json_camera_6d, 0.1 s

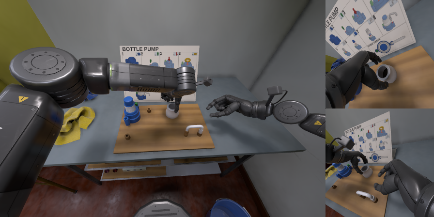R 203 11 477, -82 43 38, -5 -71 70, 13, tips 15 27 124, 15 67 126, 7 44 74, -10 40 66, -21 39 60. L 51 -20 558, 0 69 72, 26 70 -67, 69, tips 15 -5 124, 24 -88 125, 7 -88 126, -10 -40 66, -21 -39 59. Base. Head -3 37. Camera 462, 0 -70 -71
{"right": {"position": [0.203, 0.011, 0.477], "rotation": [-0.567, -0.555, -0.609, -0.052, -0.713, 0.699], "gripper": 0.013, "thumb": [0.015, 0.027, 0.124], "index": [0.015, 0.067, 0.126], "middle": [0.007, 0.044, 0.074], "ring": [-0.010, 0.040, 0.066], "little": [-0.021, 0.039, 0.060]}, "left": {"position": [0.051, -0.020, 0.558], "rotation": [0.965, -0.186, 0.184, 0.262, 0.696, -0.669], "gripper": 0.069, "thumb": [0.015, -0.005, 0.124], "index": [0.024, -0.088, 0.125], "middle": [0.007, -0.088, 0.126], "ring": [-0.010, -0.040, 0.066], "little": [-0.021, -0.039, 0.059]}, "base": [0.000, 0.000, 0.000], "head": [-0.047, 0.652]}

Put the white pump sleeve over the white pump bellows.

{"right": {"position": [0.203, 0.011, 0.477], "rotation": [-0.567, -0.555, -0.609, -0.052, -0.714, 0.699], "gripper": 0.012, "thumb": [0.015, 0.027, 0.124], "index": [0.015, 0.067, 0.125], "middle": [0.007, 0.044, 0.074], "ring": [-0.010, 0.040, 0.066], "little": [-0.021, 0.040, 0.059]}, "left": {"position": [0.051, -0.013, 0.566], "rotation": [0.965, -0.191, 0.180, 0.262, 0.693, -0.672], "gripper": 0.061, "thumb": [0.015, -0.009, 0.124], "index": [0.024, -0.083, 0.125], "middle": [0.007, -0.083, 0.126], "ring": [-0.010, -0.040, 0.066], "little": [-0.021, -0.039, 0.059]}, "base": [0.000, 0.000, 0.000], "head": [-0.049, 0.651]}
